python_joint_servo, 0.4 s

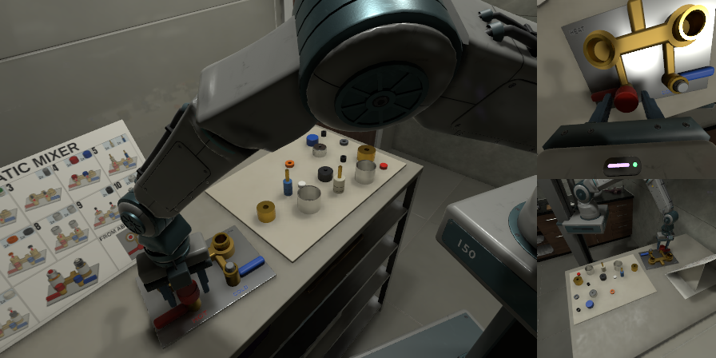R joints 6 62 -26 81 34 45 40, 619 -226 56, 1 0 -100, -99 -10 -1, 52. Torso joints 606. Base. Camera 542 142 571, -21 -76 -62, -94 32 -8
arm.servo_j([0.104, 1.085, -0.461, 1.406, 0.595, 0.783, 0.691])
arm.gripper.move(0.052)
torso.move(0.606)
base.move(0.000, 0.000, 0.000)

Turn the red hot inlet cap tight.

arm.servo_j([0.225, 1.043, -0.259, 1.408, 0.345, 0.724, -0.048])
